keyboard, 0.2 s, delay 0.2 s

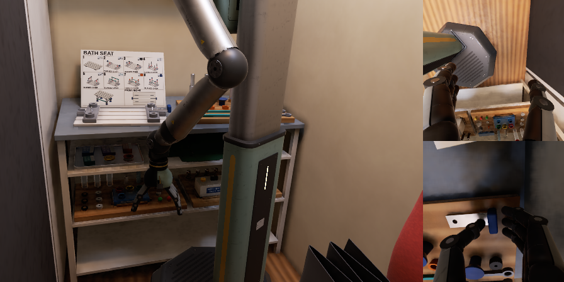R 316 445 1942, 1 100 1, 97 -1 23, 29, tips 0 -24 144, 23 23 146, 0 23 146, -23 23 146. L -141 630 1016, -1 100 -2, -99 -2 -13, 126, tips 0 76 145, 23 -74 147, 0 -74 147, -23 -74 147. Base. Camera 1301, 2 35 94, 100 -6 0

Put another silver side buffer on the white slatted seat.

R> x8 thumb 0 5 0 index 0 -6 0 middle 0 -6 0 ring 0 -7 0
